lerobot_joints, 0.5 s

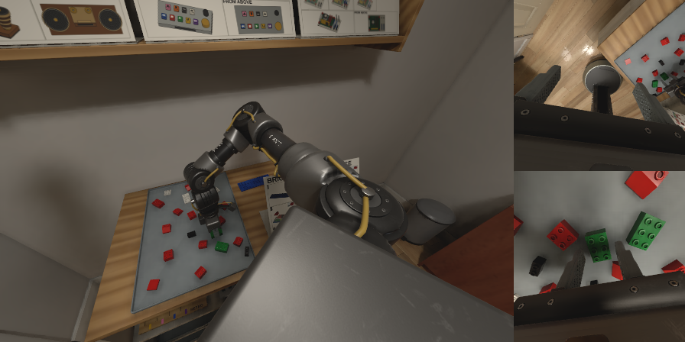R joints 90 36 -123 108 -58 -10 -78, 457 -272 45, 0 0 -100, -85 53 0, 46. L joints 137 6 -134 68 -78 56 139, 585 185 484, 0 0 -100, 0 -100 0, 110. Torso joints 809. Base. Head -54 41. Camera 99 -68 693, 44 -61 -66, -81 -58 0
{"right_j1.pos": 89.6, "right_j2.pos": 35.6, "right_j3.pos": -123.1, "right_j4.pos": 108.0, "right_j5.pos": -58.0, "right_j6.pos": -9.8, "right_j7.pos": -78.4, "right_grip.pos": 42, "left_j1.pos": 137.1, "left_j2.pos": 5.9, "left_j3.pos": -134.1, "left_j4.pos": 68.1, "left_j5.pos": -77.7, "left_j6.pos": 56.4, "left_j7.pos": 139.3, "left_grip.pos": 100, "t1.pos": 809.5, "forward.pos": 0.0, "left.pos": 0.0, "turn_left.pos": 0.0, "pan.pos": -54.4, "tilt.pos": 41.3}

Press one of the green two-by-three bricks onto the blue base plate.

{"right_j1.pos": 87.3, "right_j2.pos": 34.6, "right_j3.pos": -123.6, "right_j4.pos": 106.0, "right_j5.pos": -56.8, "right_j6.pos": -11.4, "right_j7.pos": -79.8, "right_grip.pos": 6, "left_j1.pos": 137.1, "left_j2.pos": 5.9, "left_j3.pos": -134.1, "left_j4.pos": 68.2, "left_j5.pos": -77.7, "left_j6.pos": 56.4, "left_j7.pos": 139.3, "left_grip.pos": 100, "t1.pos": 809.5, "forward.pos": 0.2, "left.pos": 0.0, "turn_left.pos": 0.0, "pan.pos": -54.3, "tilt.pos": 41.3}
